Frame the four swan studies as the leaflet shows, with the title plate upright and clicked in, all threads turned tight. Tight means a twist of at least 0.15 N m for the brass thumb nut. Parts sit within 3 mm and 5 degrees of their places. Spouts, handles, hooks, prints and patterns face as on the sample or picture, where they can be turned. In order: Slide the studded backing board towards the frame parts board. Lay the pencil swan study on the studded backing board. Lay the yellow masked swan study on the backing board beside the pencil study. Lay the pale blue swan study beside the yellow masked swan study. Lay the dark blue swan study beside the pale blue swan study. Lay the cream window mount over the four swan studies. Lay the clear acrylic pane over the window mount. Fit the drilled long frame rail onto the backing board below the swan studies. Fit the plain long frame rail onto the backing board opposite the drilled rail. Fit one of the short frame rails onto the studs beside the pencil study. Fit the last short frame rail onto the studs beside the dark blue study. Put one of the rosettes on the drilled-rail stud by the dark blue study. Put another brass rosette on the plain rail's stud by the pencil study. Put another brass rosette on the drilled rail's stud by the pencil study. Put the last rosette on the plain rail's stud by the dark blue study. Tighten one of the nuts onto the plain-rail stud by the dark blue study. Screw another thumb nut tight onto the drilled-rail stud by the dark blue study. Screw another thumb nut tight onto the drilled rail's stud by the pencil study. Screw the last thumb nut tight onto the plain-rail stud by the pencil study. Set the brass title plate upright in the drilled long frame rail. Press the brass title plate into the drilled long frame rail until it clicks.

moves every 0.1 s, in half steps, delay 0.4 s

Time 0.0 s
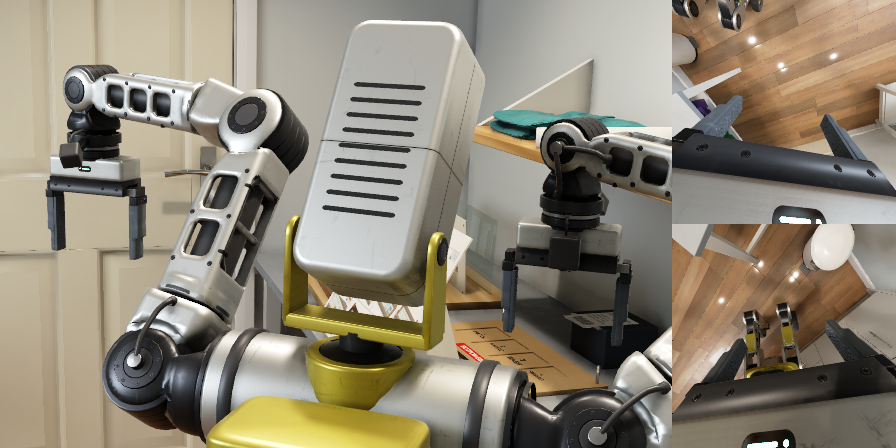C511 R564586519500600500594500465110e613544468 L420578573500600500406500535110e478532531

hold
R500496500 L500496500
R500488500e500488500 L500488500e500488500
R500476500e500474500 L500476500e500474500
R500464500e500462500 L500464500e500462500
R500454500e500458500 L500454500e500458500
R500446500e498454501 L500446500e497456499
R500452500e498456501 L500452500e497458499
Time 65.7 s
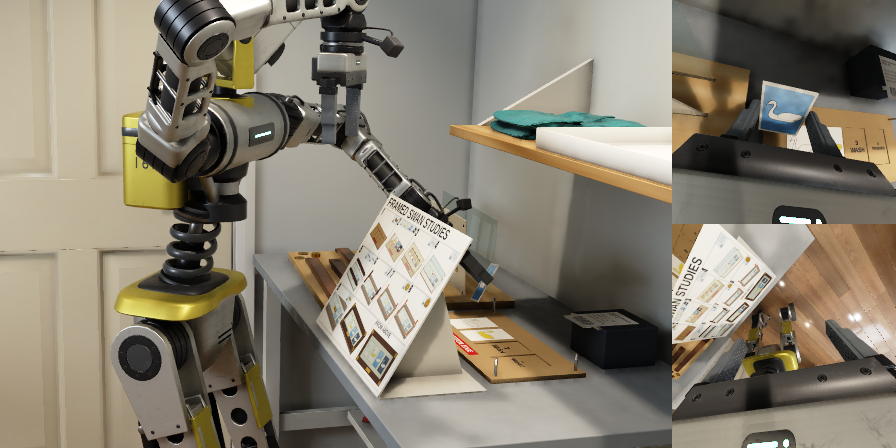C511 R502544629500600500469500405110e452501578 L582631747568572491507481402063e506558804

L494508482497504538500
L493506481497504538500
L493506481497504538500
L492506479497504538500
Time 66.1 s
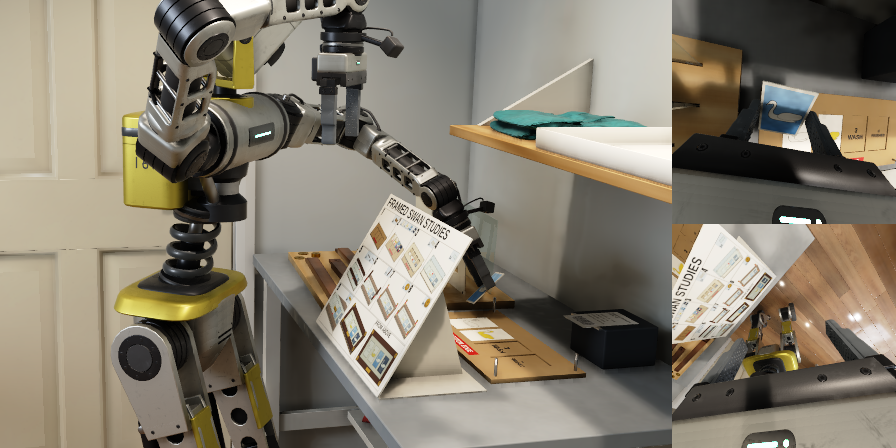C511 R502544629500600500469500405110e452502578 L582633745545589487508481402063e511558801

L493504477497504538500
L493504474498504537500
L492504467500504538500
L493502458500502538500
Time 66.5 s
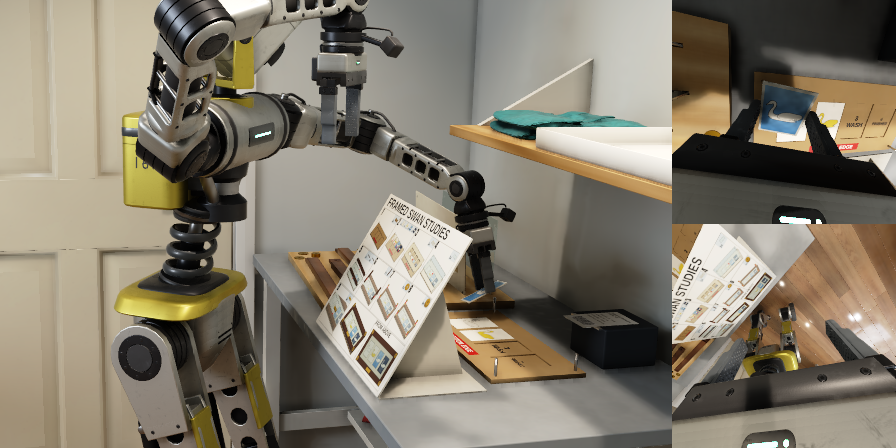C511 R502544629500600500469500405110e452502578 L581634741517597484510482402063e518559796

L494502445501500536500
L497502425504498531500
L501502404509496524500e548510400
L506504395513494510500e539504404
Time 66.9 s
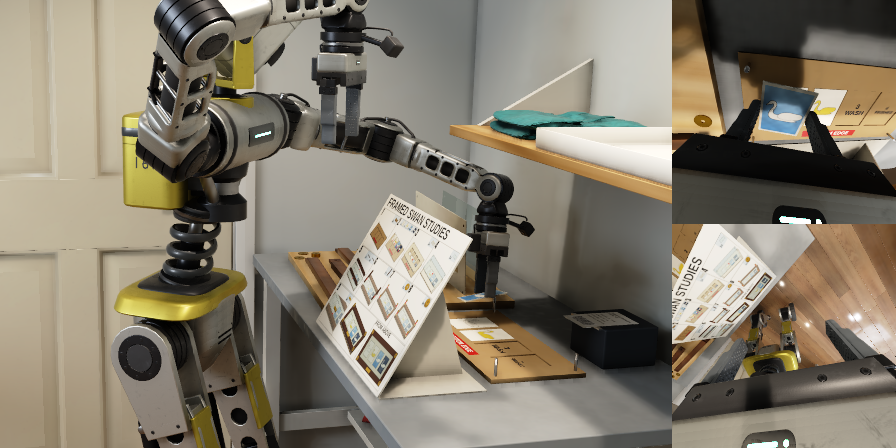C511 R502544629500600500469500405110e452501578 L579635734489598483512484402063e527562786

L512504394513492494500e529500415
L515504401513492482500
L515502411513494480500
L512502432509496482500
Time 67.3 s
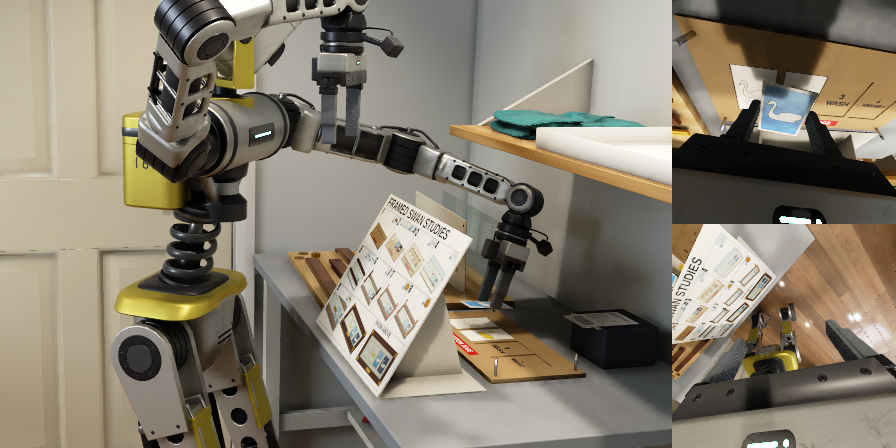C511 R502544629500600500469500405110e452501578 L579636716469594486517491402063e538566767

L509502456507498485500
L505502480
hold
hold
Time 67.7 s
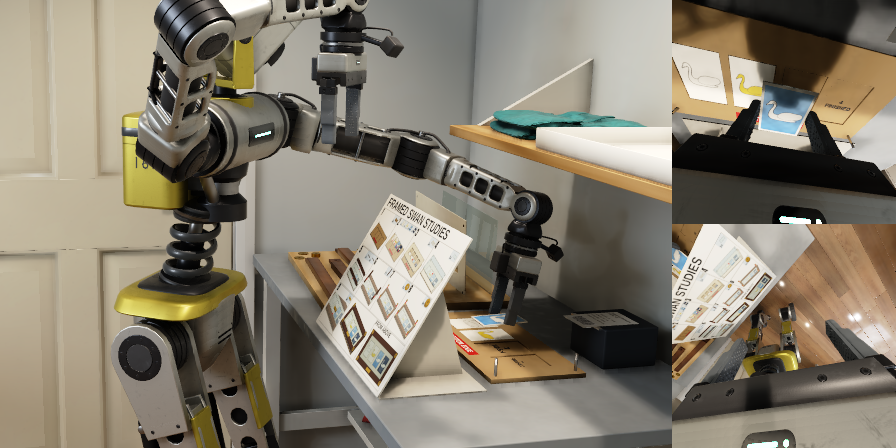C511 R502544629500600500469500405110e452501578 L582636696480598494521499402063e543566750

L500500500
hold
hold
hold
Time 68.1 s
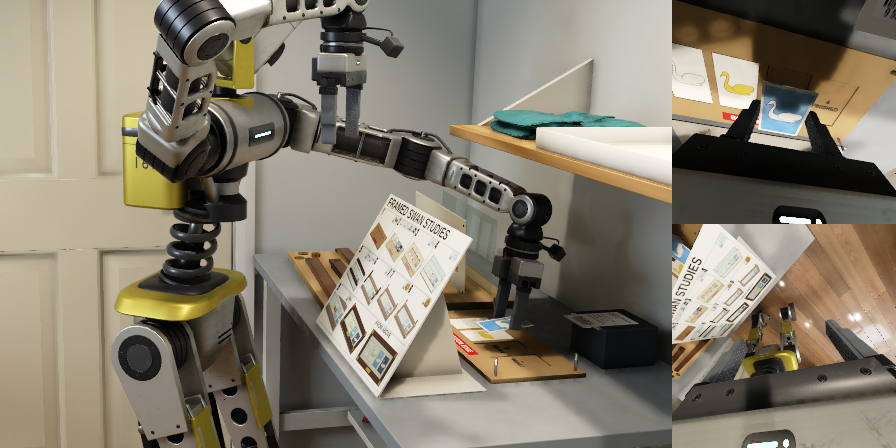C511 R502544629500600500469500405110e452501578 L583637692485599496522500402063e543566745

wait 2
L500518500
L502536501
L502544501
L502540501
L498530499
L497520501
